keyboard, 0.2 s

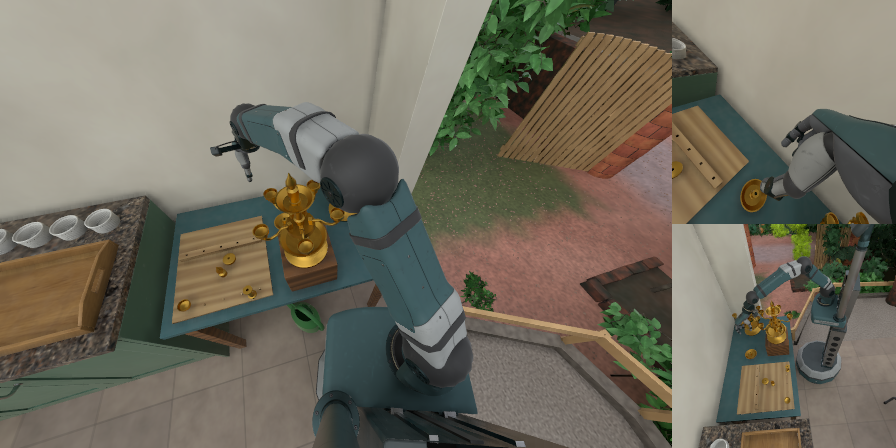R -287 499 540, -11 99 -12, -47 6 88, 36, tips 15 11 124, 15 82 125, 6 43 74. Base. Head 3 56. Camera 895, 0 83 56, 100 0 0

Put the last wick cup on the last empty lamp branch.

> a37 f8 s39 q5 x1
